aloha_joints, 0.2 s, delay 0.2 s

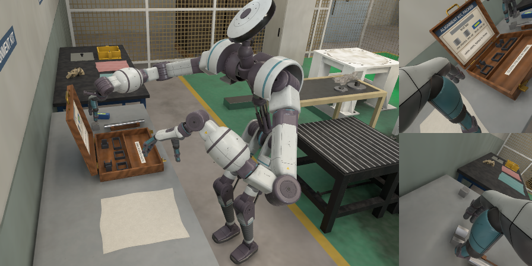R joints 59 65 -37 95 34 -100 113, 687 -643 98, 16 0 -99, -10 -100 -1, 69, tips 21 14 153, 30 102 155, 6 103 154. L joints 56 38 -37 132 42 -79 21, 597 46 174, 14 -10 -98, -76 63 -17, 119, tips 22 14 152, 30 -130 154, 6 -130 154. Torso joints 479. Base. Camera 1146 1071 950, -51 -70 -49, -82 57 4
[0.976, 0.665, -0.641, 2.301, 0.739, -1.373, 0.363, 1.00, 0.022, 0.014, 0.152, 0.030, -0.130, 0.154, 0.006, -0.130, 0.154, 1.029, 1.140, -0.642, 1.657, 0.586, -1.749, 1.980, 0.58, 0.021, 0.014, 0.153, 0.030, 0.102, 0.155, 0.006, 0.103, 0.154, 0.479, 0.000, 0.000, 0.000]

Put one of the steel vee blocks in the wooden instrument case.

[0.977, 0.664, -0.641, 2.300, 0.741, -1.375, 0.364, 1.00, 0.022, 0.014, 0.152, 0.030, -0.130, 0.154, 0.006, -0.130, 0.154, 1.021, 1.132, -0.648, 1.650, 0.565, -1.741, 1.994, 0.59, 0.021, 0.012, 0.153, 0.030, 0.103, 0.155, 0.006, 0.104, 0.154, 0.479, 0.000, 0.000, 0.000]
